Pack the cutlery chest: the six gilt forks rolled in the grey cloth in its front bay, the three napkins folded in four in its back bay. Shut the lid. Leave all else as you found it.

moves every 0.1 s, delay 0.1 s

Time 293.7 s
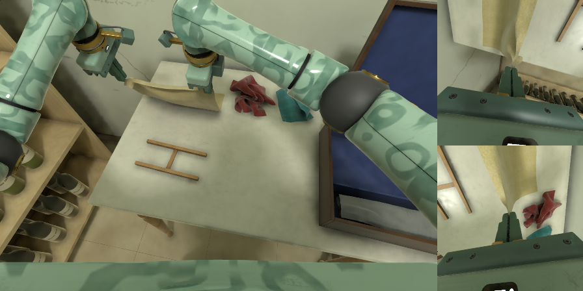C558 R495600355506596526522473594002e553561304 L434601367506596526479527406001e407575289 E500558

R501473502506500498500 L501472502506500498500
R501474502505500499500 L501474501505500498500e498495501
R500475501505500499500 L501476501505500499500
R500475501505500499500 L501476500505500499500
R500476501505500499500 L501476500505500499500
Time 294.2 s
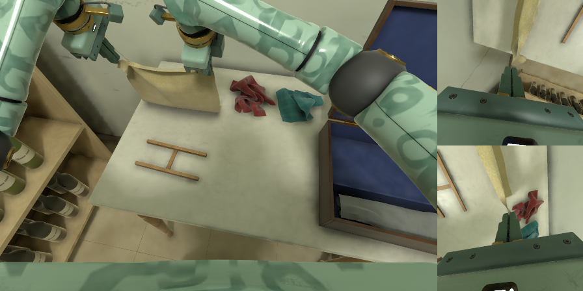C558 R495586356508593537521462590002e554554306 L434587368508593537480538410001e405572290 E500558

R501477501504500499500 L501476501505500499500
R501478501504500498500 L501478501504500499500
R501478500505500499500 L501478500504500499500
R500479500505500499500 L501479500504500499500
R500480501504500499500 L500480500505500499500
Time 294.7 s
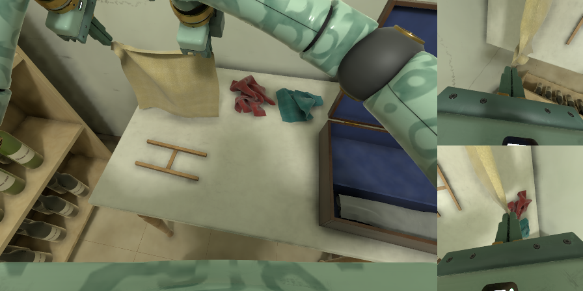C558 R496574357510589545520454587002e555547307 L435575368510589544480545413001e403568291 E500558

R500482501504500499500 L501482500505500499500
R500489500 L500489500
hold
hold
hold
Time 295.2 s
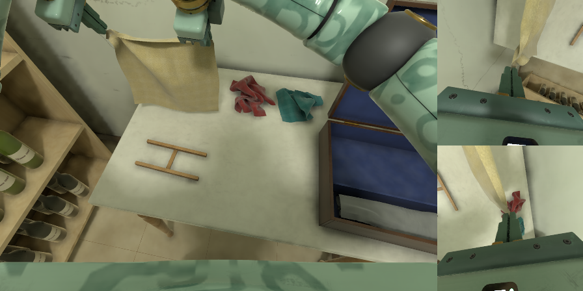C558 R495568357511587548519450585002e555542308 L435569369511587549481550415001e402566291 E500558

R500499499 L501499499
hold
hold
hold
hold
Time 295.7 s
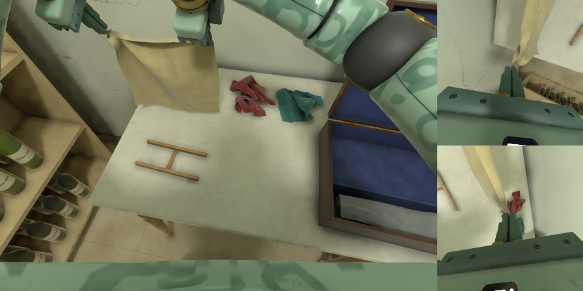C558 R495568357511587548519450585002e555542308 L435569368511587549481550415001e402565291 E500558

hold
hold
hold
hold
hold
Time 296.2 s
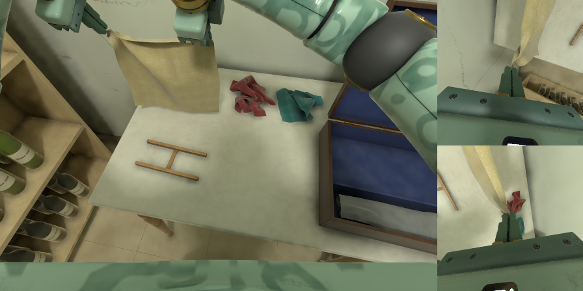C558 R495568357511587548519450585002e555542308 L435569368511587549481550415001e402565291 E500558

hold
hold
hold
hold
hold
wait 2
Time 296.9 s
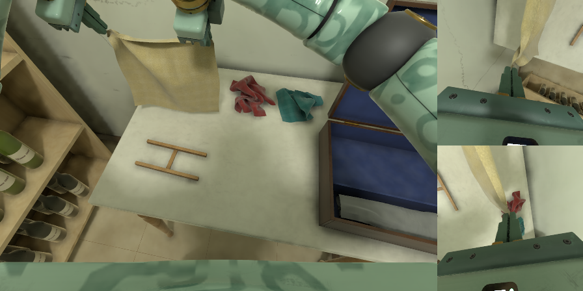C558 R495568357511587548519450585002e555542308 L435569368511587549481550415001e402565291 E500558

hold
hold
hold
hold
hold
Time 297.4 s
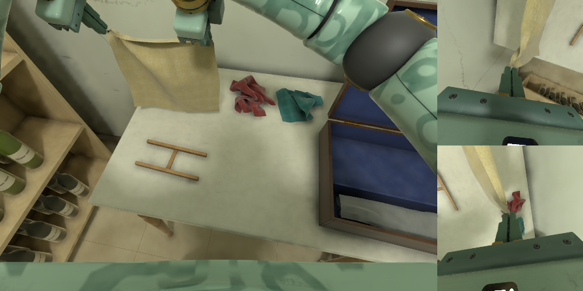C558 R495568357511587548519450585002e555542308 L435569368511587549481550415001e402565291 E500558

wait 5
B500500495
B500500481
B500500464
B500500450
B500500445
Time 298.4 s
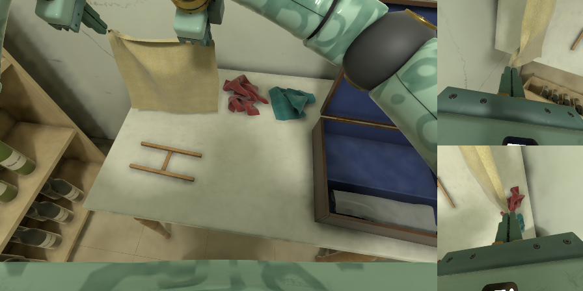C558 R496568357511587548519450585002e555542308 L435569368511587549481550415001e403565291 E500558

B500500449
L499499499 B500500461
B500500479
hold
hold
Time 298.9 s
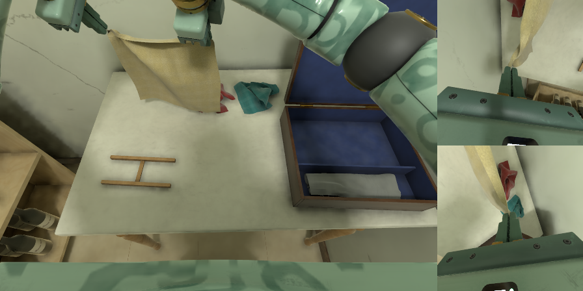C558 R495568357510587548519450585002e554542308 L435569368511587549481550415001e402565291 E500558

hold
hold
hold
hold
hold
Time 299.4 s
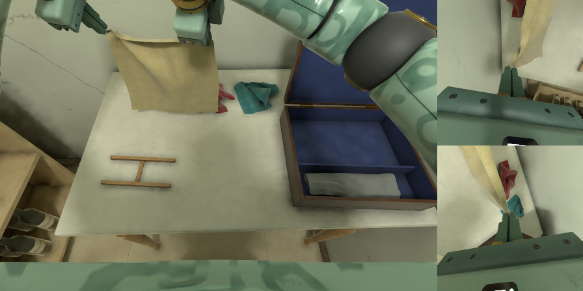C558 R495568357511587548519450585002e554542308 L435569368511587549481550415001e402565291 E500558

hold
hold
hold
hold
hold
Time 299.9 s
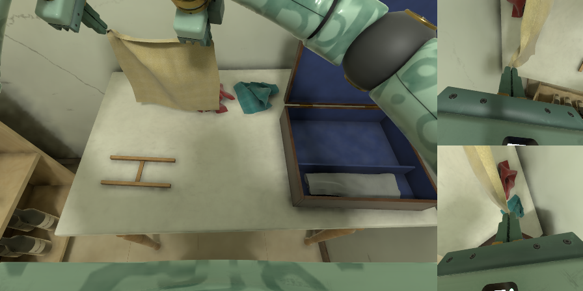C558 R495568357511587548519450585002e555542308 L435569368511587549481550415001e402565291 E500558

hold
hold
hold
hold
hold
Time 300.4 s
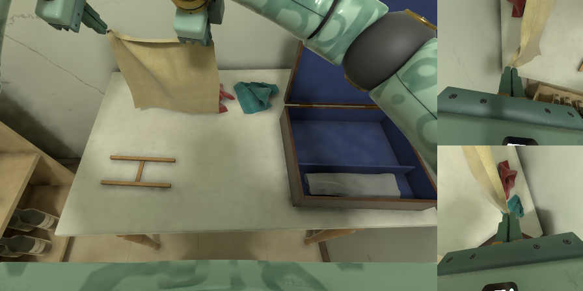C558 R495568357511587548519450585002e555542308 L435569368511587549481550415001e402565291 E500558

hold
hold
hold
hold
hold
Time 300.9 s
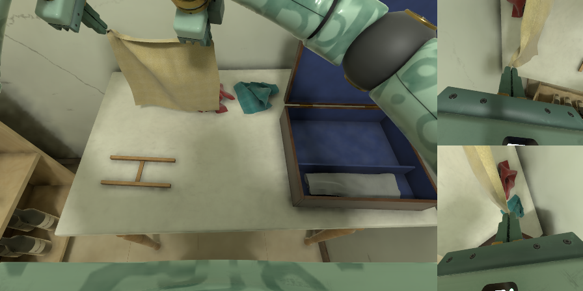C558 R495568357511587548519450585002e555542308 L435569368511587549481550415001e402565291 E500558

hold
hold
hold
hold
hold
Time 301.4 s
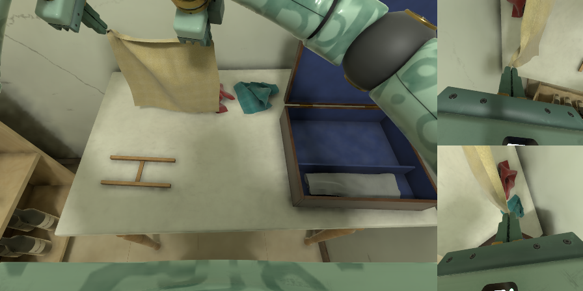C558 R495568357511587548519450585002e555542308 L435569368511587549481550415001e402565291 E500558

hold
hold
hold
hold
hold
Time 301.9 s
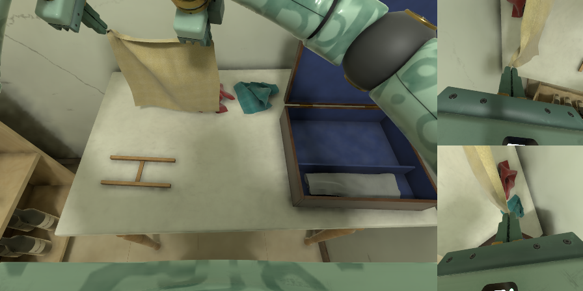C558 R495568357511587548519450585002e555542308 L435569368511587549481550415001e402565291 E500558

hold
R520499498500499500500 L518499493500499500500
R540499496500497500500 L536499487500497500500
R548500496500496500500 L544499486500496500500
R546500496500496500500 L541499486500496500500
R541500496499497500500e540508493 L536500487500497500500e515498509
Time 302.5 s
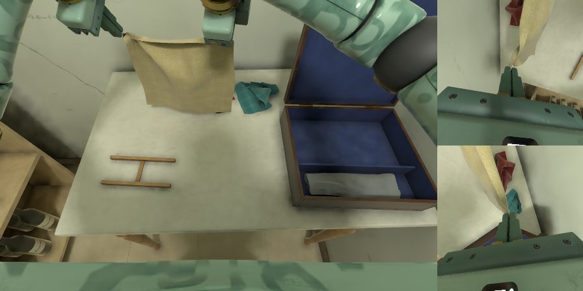C558 R508568356509587549516450585002e568544308 L447569365509587549484550415001e405565294 E500558

R538500496499497500500e536509492 L533500488500497500500e516498509
R536500496500497499500e532508491 L532500489500497500500e514496508
R533500497500497500500 L529499489500497500500e513494508
R530499497500497500500 L526499490500497500500
R526499497500496499500 L523500491500496499500
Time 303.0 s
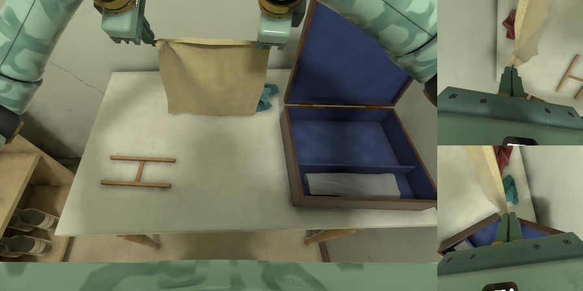C558 R529568355505587550511450586002e587549303 L465569358505587550489550414001e413563298 E500558

R523499498500496499500 L520500493500496500500
R520500498500497500500 L517499494500497500500
R516500499500497500500 L513499495500497500500
R513499499500497499500 L510500495500497500500
R509499499500497499500 L506500497500496500500
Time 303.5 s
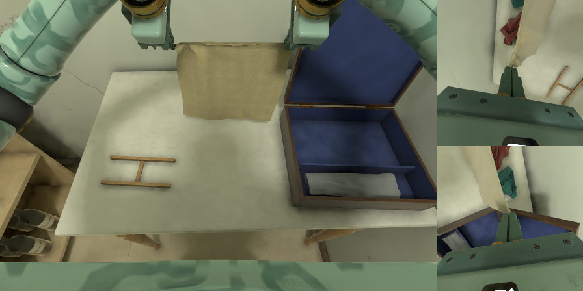C558 R540568354502587550505450587002e598551298 L476569355503587550495550414001e418559302 E500558

R505500499500497500500 L503500498500496500500
R502501499 L500500499
R501503499 L499502500
R500505500 L498505500
R500507500 L498507500
